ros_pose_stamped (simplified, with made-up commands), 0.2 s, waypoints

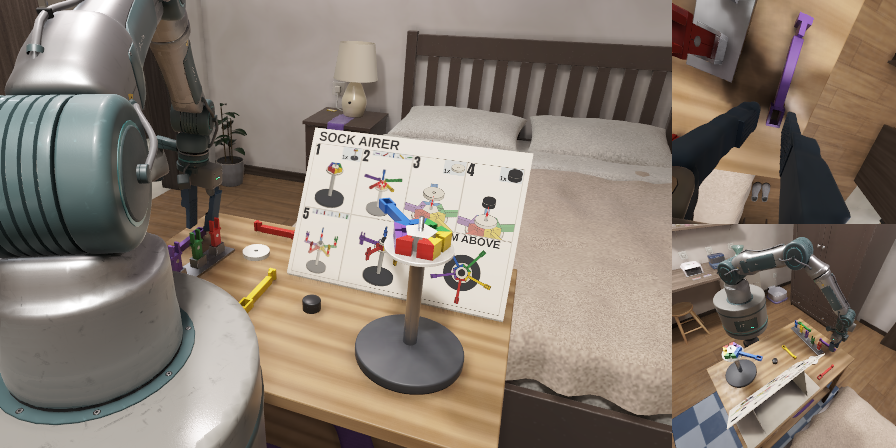R 455 498 35, -5 10 -99, -37 92 11, 31. Camera -121 -410 543, 69 58 -44, 65 -76 1
pose: {position: {x: 0.4550, y: 0.4981, z: 0.0348}, orientation: {x: 0.192, y: -0.980, z: -0.053, w: 0.016}}
gripper: {position: 0.0310}

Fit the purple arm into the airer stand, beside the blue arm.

pose: {position: {x: 0.4553, y: 0.4989, z: 0.0192}, orientation: {x: 0.192, y: -0.980, z: -0.050, w: 0.011}}
